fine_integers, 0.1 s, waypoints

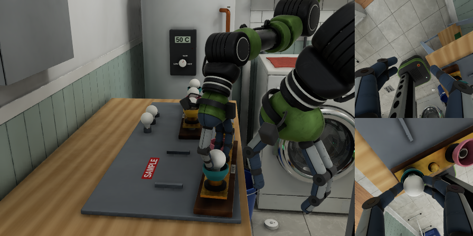R 384 249 129, -4 -10 -99, -42 -90 11, 37, tips 0 -29 145, 12 25 146, -12 26 146. L 277 486 190, 0 0 -100, 81 -59 0, 67, tips 0 43 145, 12 -42 147, -12 -41 147. Base. Camera 373 971 470, 12 -94 -33, -99 -13 -1
38371,24916,12884,29653,-6526,-318,3736,0,-2892,14547,1151,2539,14628,-1152,2569,14604,27688,48553,19004,-27991,-14251,-12,6712,0,4272,14538,1152,-4162,14663,-1152,-4138,14662,0,0,0

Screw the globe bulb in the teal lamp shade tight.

38370,24927,12876,29694,-6266,-322,3916,0,-3024,14522,1151,2700,14620,-1152,2731,14597,27783,48485,18995,-28009,-14142,84,6759,0,4297,14539,1152,-4196,14665,-1151,-4171,14664,-5,-10,2
